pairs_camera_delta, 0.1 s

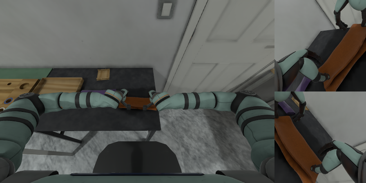R 87 54 632, -1 52 85, -12 -85 52, 41, tips 13 13 105, 18 66 105, 3 66 105. L -78 47 637, 1 52 85, -23 83 -50, 40, tips 13 -13 105, 18 -66 105, 3 -66 105. Base. Head 0 50. Camera 1386, 0 -56 -83

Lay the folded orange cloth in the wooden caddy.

R: position x=-2 y=+12 z=+14 rotation rx=+0.3 ry=+0.3 rz=+0.5 grip=+28 thumb thumb_x=+0 thumb_y=-15 thumb_z=+0 index index_x=+0 index_y=+15 index_z=+0 middle middle_x=+0 middle_y=+14 middle_z=+0 | L: position x=-1 y=+9 z=+16 rotation rx=+0.0 ry=+0.5 rz=+0.7 grip=+29 thumb thumb_x=+0 thumb_y=+16 thumb_z=+0 index index_x=+0 index_y=-15 index_z=+0 middle middle_x=+0 middle_y=-15 middle_z=+0
